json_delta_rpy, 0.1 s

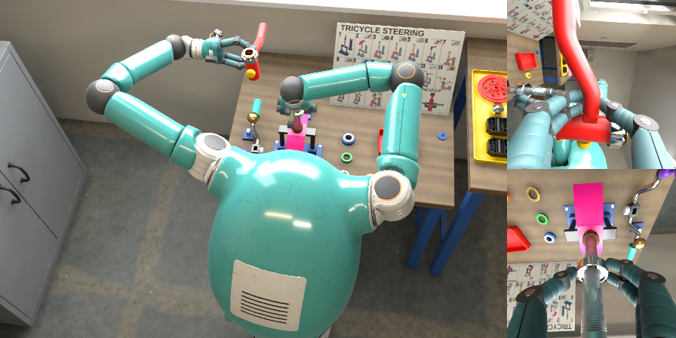R 431 90 251, 40 5 -91, -13 99 0, 39, tips 0 -29 145, 12 28 146, -12 28 146. L 458 231 443, 14 -99 0, 0 0 100, 19, tips 0 17 144, 12 -19 146, -12 -18 146. Base. Camera -630 -194 1704, 48 21 -85, 29 -95 -7

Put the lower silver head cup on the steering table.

{"right": {"position": {"x": -0.2, "y": 0.0, "z": 16.7}, "rotation": {"roll": -0.4, "pitch": 1.9, "yaw": 0.8}, "grip": 0.19}, "left": {"grip": 0.03}}
